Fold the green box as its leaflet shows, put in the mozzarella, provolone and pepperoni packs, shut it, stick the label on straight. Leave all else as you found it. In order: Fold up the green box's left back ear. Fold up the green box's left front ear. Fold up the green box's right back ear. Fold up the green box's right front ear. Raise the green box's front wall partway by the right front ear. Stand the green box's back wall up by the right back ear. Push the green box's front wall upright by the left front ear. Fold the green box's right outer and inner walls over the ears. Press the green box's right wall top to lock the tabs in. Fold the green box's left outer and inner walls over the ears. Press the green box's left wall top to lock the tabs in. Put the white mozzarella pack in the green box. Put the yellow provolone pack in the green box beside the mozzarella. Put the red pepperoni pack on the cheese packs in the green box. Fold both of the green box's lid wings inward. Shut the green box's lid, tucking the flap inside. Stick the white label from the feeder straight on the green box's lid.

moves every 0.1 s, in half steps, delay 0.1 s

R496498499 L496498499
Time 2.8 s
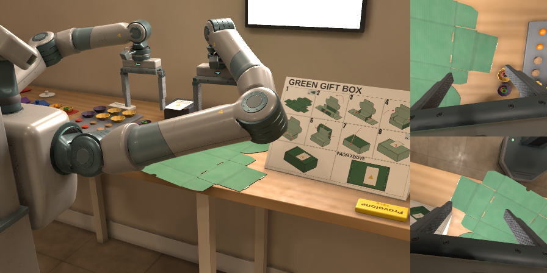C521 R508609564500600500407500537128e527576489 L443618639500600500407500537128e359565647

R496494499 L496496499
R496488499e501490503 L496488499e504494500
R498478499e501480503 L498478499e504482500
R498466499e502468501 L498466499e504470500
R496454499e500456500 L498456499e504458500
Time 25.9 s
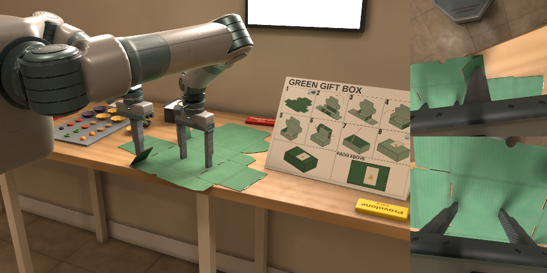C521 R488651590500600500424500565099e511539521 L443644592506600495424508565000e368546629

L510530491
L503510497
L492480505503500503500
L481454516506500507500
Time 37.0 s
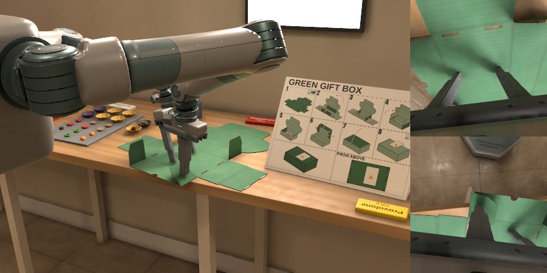C521 R479647562493600505424491564000e527541497 L477650600520597483564500576085e384558623

R497510501
R507484494499500497500
R519458484494500493500
R536440469493500491500
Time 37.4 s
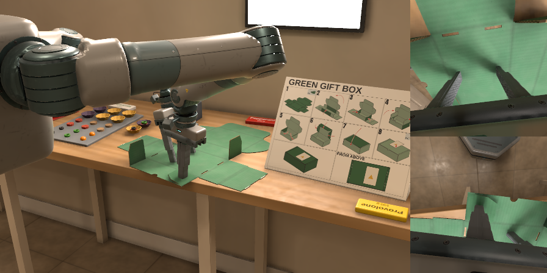C521 R478649563492600506424490564000e527543498 L477650600519597483564500576085e384558623

R551438455493500491500
R561450446493500491500e517452455
R561462440492500493500
R526464431494500493500
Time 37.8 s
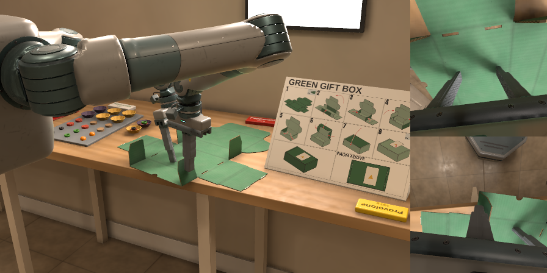C521 R485641557497600503423496564000e529535492 L477650600520597483564500576085e384558623

R480466428
R431474444
R410486468
R423494490
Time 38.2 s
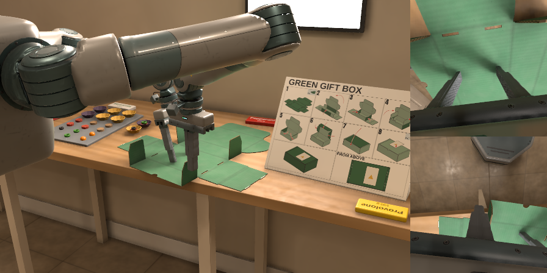C521 R485635546500600501423500564000e532530486 L477650600519597484564500576085e384558623

hold
hold
hold
hold
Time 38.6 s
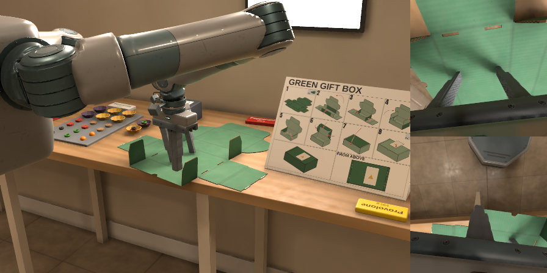C521 R476635545501600500423500564000e529530491 L477650600520597483564500576085e384558623

hold
R505504515
R510506530
R520500542e490498520
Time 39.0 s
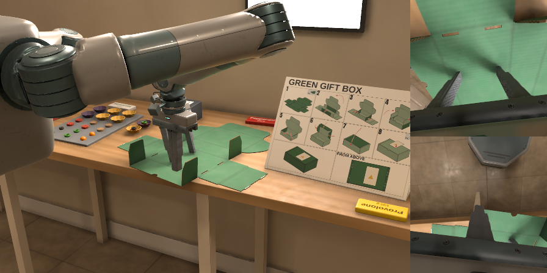C521 R476635545500600500423500564000e529530491 L477650600519597483564500576085e384558623

R528490545
R535478548
R540472547
R545474551
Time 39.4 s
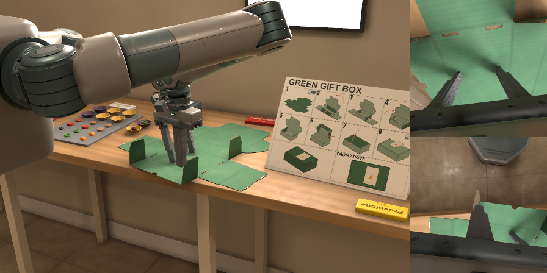C521 R479634552500600500423500564000e528529493 L477650600520597483564500576085e384558623

R548484555
R549494557
R549506557
R550516555
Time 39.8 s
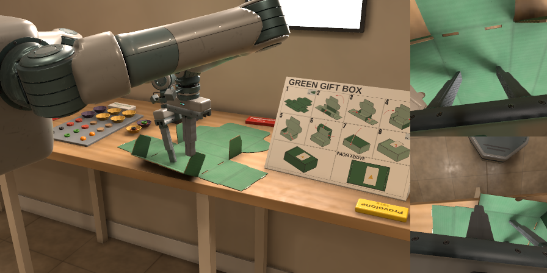C521 R486629560500600500423500564000e527528494 L477650600520597483564500577085e384558623

R548524553e491524524
R547530550e490528526
R539530543e491528524
R514514514e496512509
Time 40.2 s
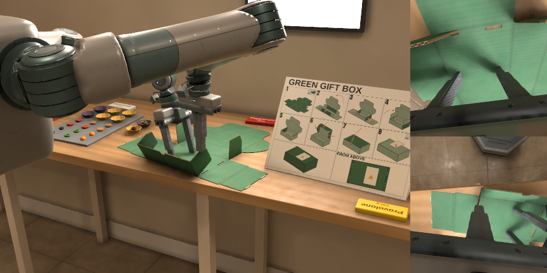C521 R493630569500600500423500564000e526530498 L477650600520597483564500577085e384558623

R486494480e503492493
R466474455e509476478
R463462450e507466475
R490456477
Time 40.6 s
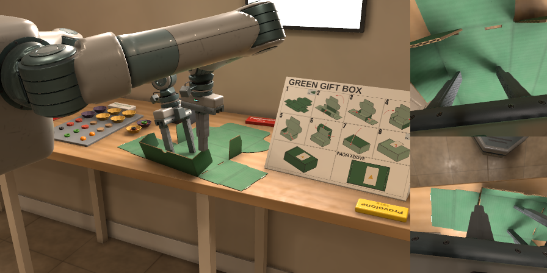C521 R494630569500600500423500564000e526529498 L477650600520597483564500577085e384558623

R521460512
R552474550503500499500
R570490576505500498500
R575502589507500494500
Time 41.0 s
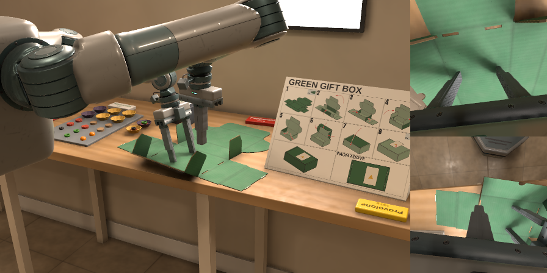C521 R495624569501600501423500564000e526526496 L477650600520597483564500577085e384558623

R580506593507500492500
R580506594509500493500e474524552
R581506595509500493500
R581506597510500491500
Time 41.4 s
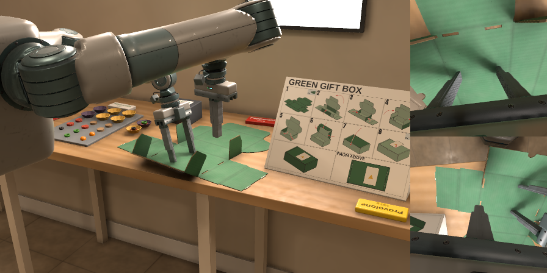C521 R507624583503600504423500564000e524529502 L477650600520597483564500577085e384558623

R581510597510500491500
R579520596509500493500
R573532590507500494500
R556548573
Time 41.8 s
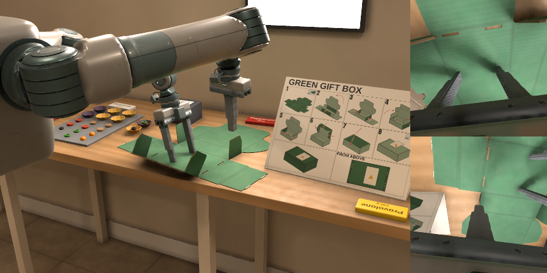C521 R520625599507599508423500564000e518535511 L477650600520597483564500577085e384558623

R538558553504500495500
R520546531503500497500
R510528514
hold
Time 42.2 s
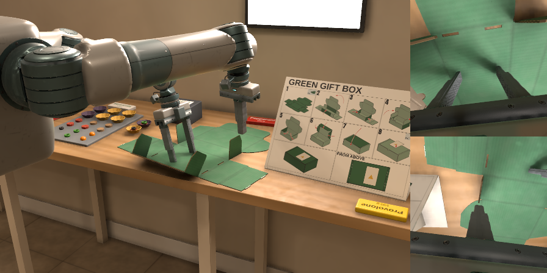C521 R527633609508599510423500564000e511544520 L477650600520597483564500577085e384558623

hold
hold
hold
R490500488
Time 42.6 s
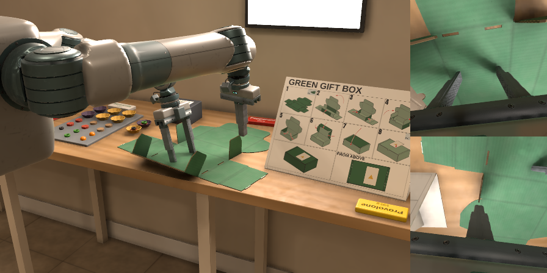C521 R528635609509599510423500564000e511545521 L477650600520597483564500577085e384558623

R481498476
R473488464
R469478458
R461478451
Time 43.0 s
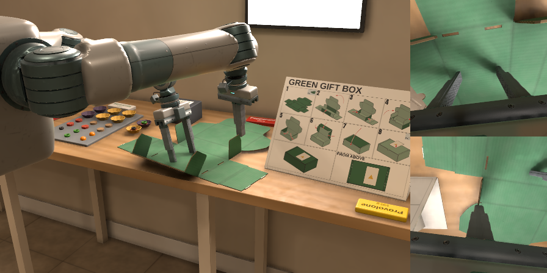C521 R525633607509599511423500564000e513543518 L477650600520597483564500577085e384558623

R456484447
R453492444e522470470
R454502442e520474471
R454510442e518486475
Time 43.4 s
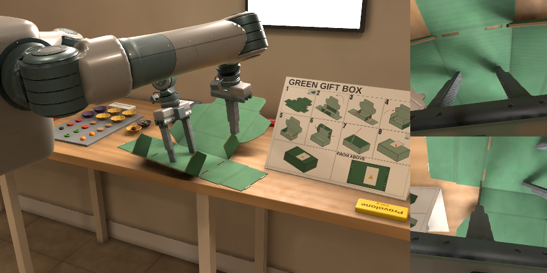C521 R520629599510599512423500564000e518537511 L477650600520597483564500577085e384558623

R454518442e518496475
R456524442e516498474
R459530446e515504478
R460534448
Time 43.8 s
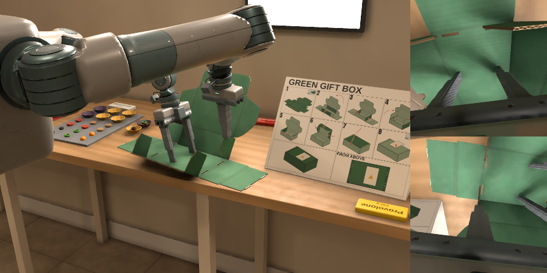C521 R513630591509599511423500564000e522533506 L477650600520597483564500577085e384558623

R465536452
R473534464
R485530477
R495522490
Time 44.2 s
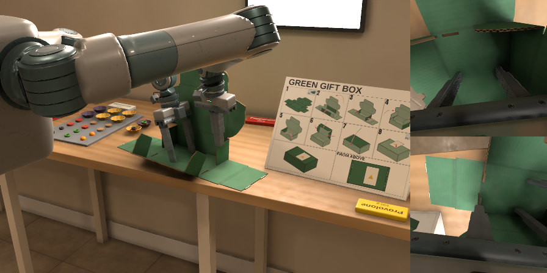C521 R507633584509599511423500564000e524533502 L477650600520597483564500577085e384558623

hold
hold
hold
L485478501505500504494
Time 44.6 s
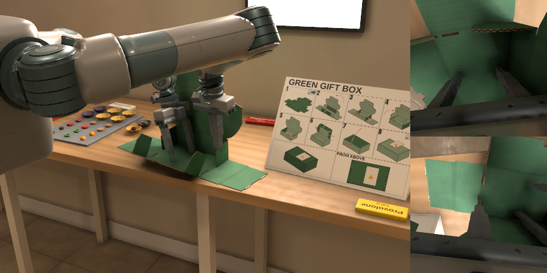C521 R506634583509599511423500564000e524533502 L477650600520597483564500577085e384558623

L469436508509500510487
L455396513513500516500e493412512
R501514496 L444374513514498518500
L420390497516498519500
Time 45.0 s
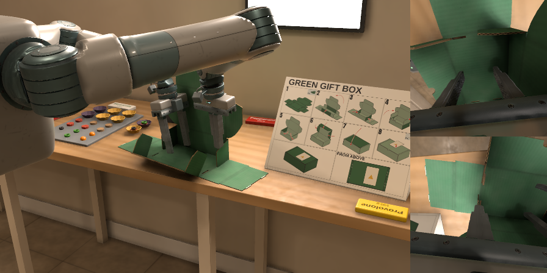C521 R507634584509599511423500564000e524533502 L472641601515598488564500577072e383552624

L398412487516498519500
L380440482516500519500
L375462487513500518500e442448517
L394500496508500514500
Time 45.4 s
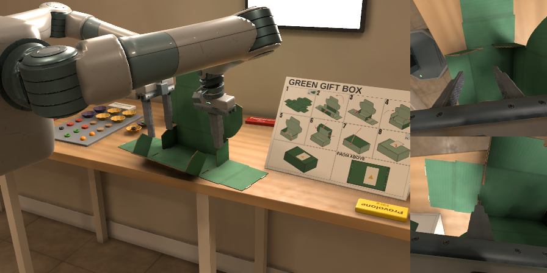C521 R507634584509599511423499564000e524533502 L457627600505600497564499577072e377538627

L426532510505500508494
L467538524
L502522535499500502492
L527504542499500502500
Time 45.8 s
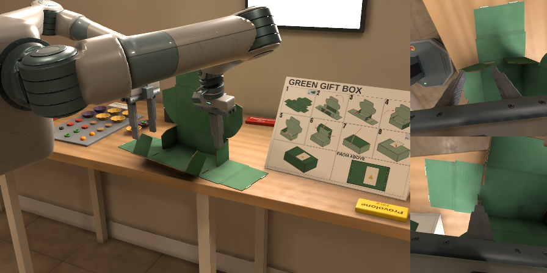C521 R507634584509599511423500564000e524533502 L446630602501600500564499577058e370536629

L536498546499500502491
L542502548
L541512550500500500490
L542520548e531516491
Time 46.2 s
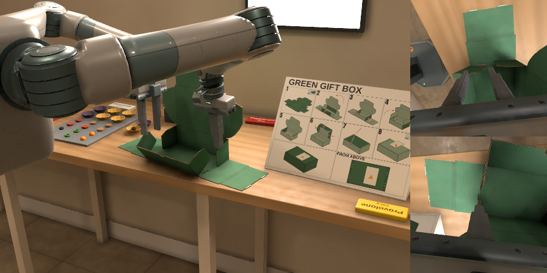C521 R507634584509599511423500564000e524533502 L451630609500600499564501577040e372538628

L537528544
L528538532503500499500
R500512496 L516544519
R500502496 L506538507
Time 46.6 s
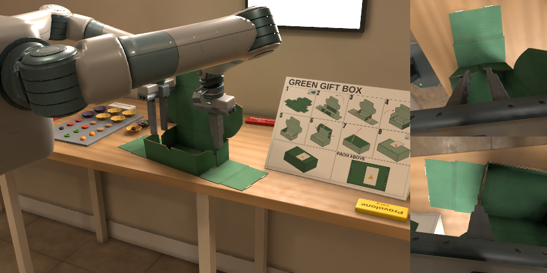C521 R507634584509599511423500564000e524533502 L457633616500600499564501577038e376540627

R502488490 L499532497
R515468472
R536450451
R557456430e534466423
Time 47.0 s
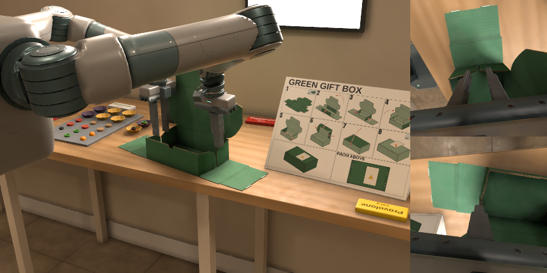C521 R508632581509599511423500564000e525532500 L458635617500600500564500577036e377541627

R570478411
R576504403497500501500
R578524401497500503500
R574544406492500505500
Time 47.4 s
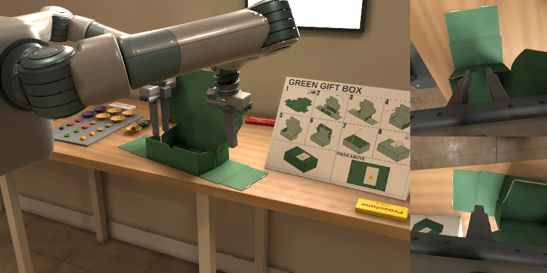C521 R519628568508599511423500564000e531528487 L458635617500600501564499577036e377541627

R570562411488498510500
R565574418485498511500
R561578425484498513500
R541558447488500508500e506532485
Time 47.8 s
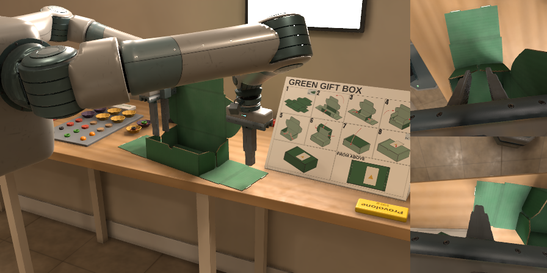C521 R530638554503600505423499564000e536534475 L458635617500600501564499577036e377541627

R524532471e502518501
hold
R501502498 L496526494
hold
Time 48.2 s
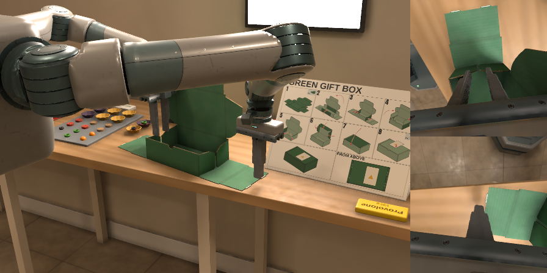C521 R534644548500600500423500564000e536538472 L458635617500600501564499577036e377541627

hold
R496518505
R493536508
R492548510497500501500
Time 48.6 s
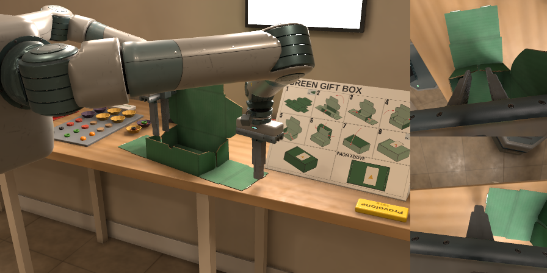C521 R534645548500600501423500564000e536538472 L458635617500600501564499577036e377541627

R492544510
R488530510
R485514511
R486498510
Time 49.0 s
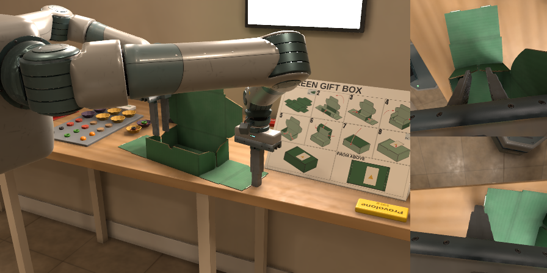C521 R533651550500600499423500564000e536542476 L458635617500600501564499577036e377541627

R488490510502500501500
R488476510506500507500
R485462511512500513500
R479452516520500525500
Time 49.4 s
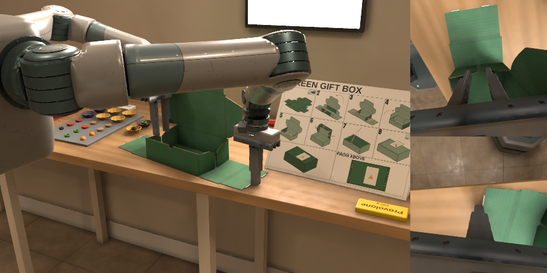C521 R532650550499600500423499564000e536542476 L458635617500600501564499577036e377541627

R474448522528500532500
R469452527533498538500
R462460533536498541500
R448480547539500545500e506550451
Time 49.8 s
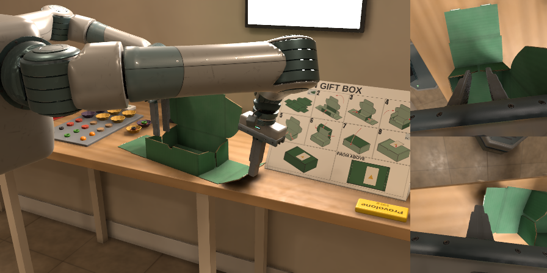C521 R530642552483598514425478563000e538543466 L458635616500600501564499577036e377541627

R434502556537500544500
R440532552528500532500
R455542539
R469520527
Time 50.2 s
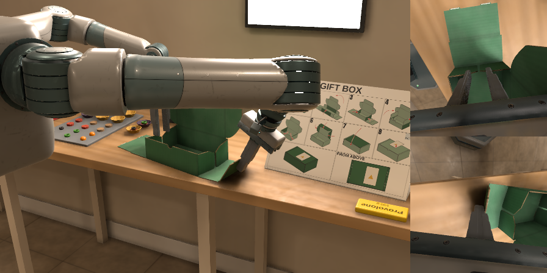C521 R521643560463588530432453556000e538551461 L458634616501600500564499577037e377541627

R473482522503500503521
R467456526
R462442533502500501530
R459448534500500500500
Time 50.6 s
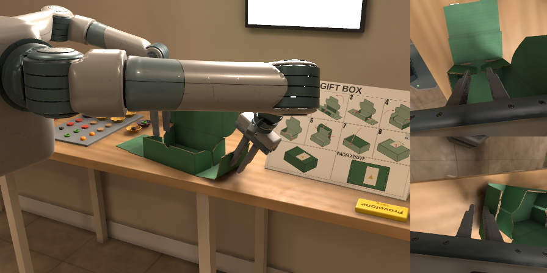C521 R518641562462587532433450555034e538553462 L458634616500600501564499577040e377541627

R456456537499500497511e496468533
R450466541495500496500
R447476544492500493503
R444482547491500490500
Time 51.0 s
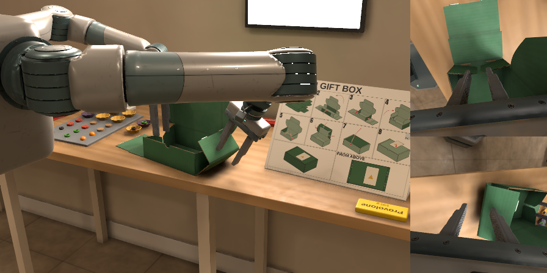C521 R511635568463588531433452556059e538548466 L458635616500600501564499577038e377541627

R441488548491500490495
R441496548
R444504545
R460508532e487496546
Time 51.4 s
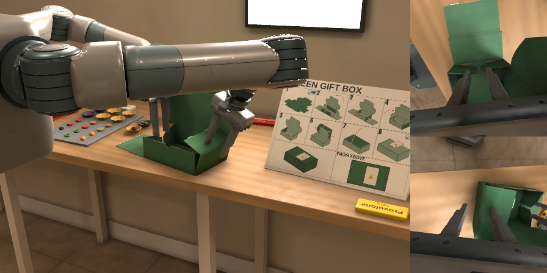C521 R502633575467590527431457558054e535544476 L458635616500600500564499577038e378541627

R476508519e490498531
hold
hold
hold
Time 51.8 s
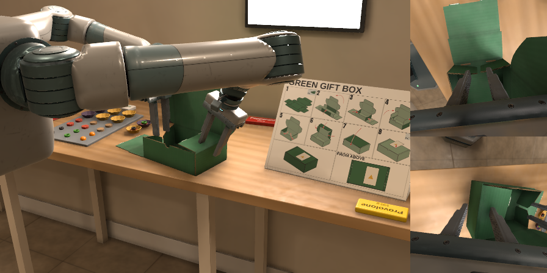C521 R498633579467590527431457558054e534543481 L458635617501600501564499577038e377541627

hold
R487504506
R478506513500500496487
R475516516499502485500
R478528513501502470489
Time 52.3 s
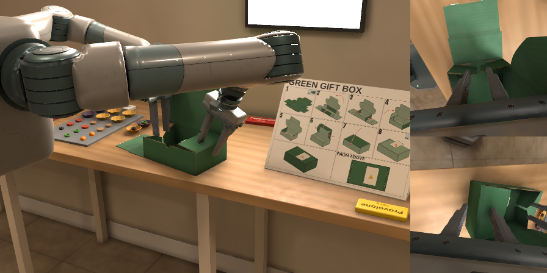C521 R497633579467590528431457558050e534543483 L458635617501600501564499577038e377541627

R485534507500502460500
R490536503500502455500
R496536500501504453500
R498538499501506453500
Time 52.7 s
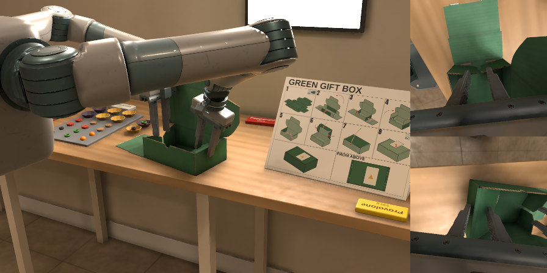C521 R494637581484595529425470559040e531536490 L458634616501600501564499577039e377541627

R500540500503508454500
R499542502504508455503
R501544503509510454500
R501544503512508457495
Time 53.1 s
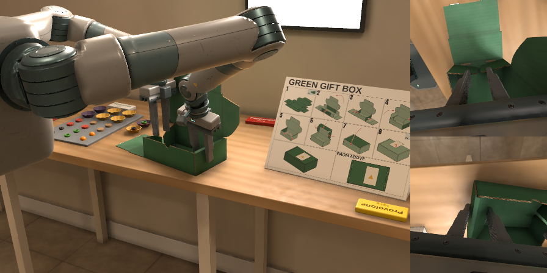C521 R494643581510595530422489561043e525533500 L458634616501600501564499577039e377541627

R501532503511506470500
R504518500508504484483e492532514
R508506497e504520495
R506502496501500498490
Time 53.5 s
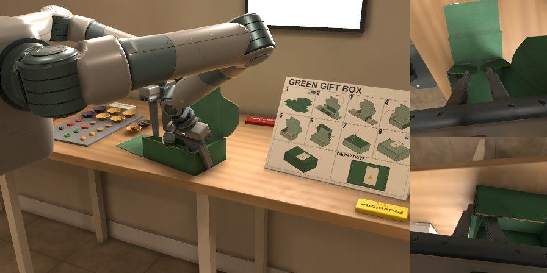C521 R495648580529589534424500564025e522538506 L458634617500600501564499577040e377541627

R509498493500500500490
R507498494500500500492
R507496494
R503496499500500500497
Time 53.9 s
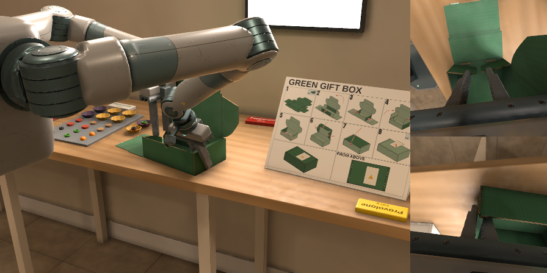C521 R497648579529589535424500565009e523539504 L458634617500600501564499577040e377541627

hold
hold
L500494489496490500494
L508464479494478500479
